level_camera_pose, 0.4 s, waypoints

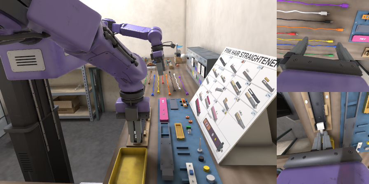R -28 303 475, 0 100 -1, 99 0 -10, 8. L 124 227 1039, 16 99 -3, -24 0 -97, 94. Base. Camera 348, -2 32 95, 100 7 0
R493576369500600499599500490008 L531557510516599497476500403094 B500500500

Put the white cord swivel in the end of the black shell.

R493577369500600500599500489000
